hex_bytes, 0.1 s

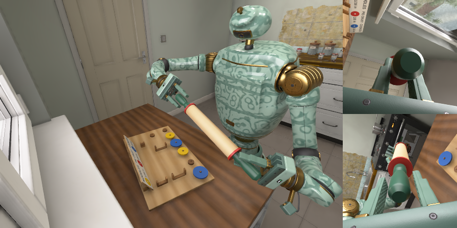R 27 266 602, 52 29 -80, -62 77 -12, 43. L 187 359 357, -92 -23 32, 14 -95 -27, 25. Base. Camera 520, -2 48 88, 100 5 0

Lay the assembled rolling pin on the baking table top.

8078038038017F85729BF800800800800800800FDE800800800
